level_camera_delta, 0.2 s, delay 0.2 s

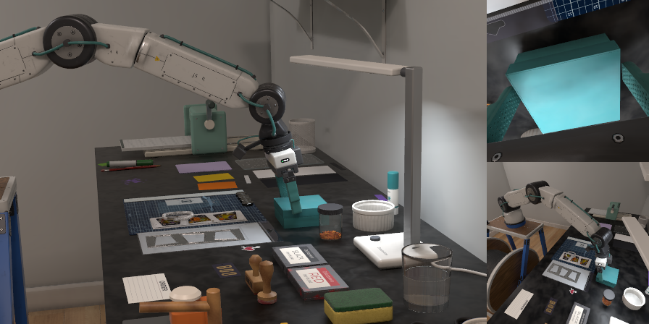R 87 471 1724, 19 98 4, -16 -1 99, 110. Camera 519, -1 22 98, 100 3 0

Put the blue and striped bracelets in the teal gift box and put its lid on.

R460452502
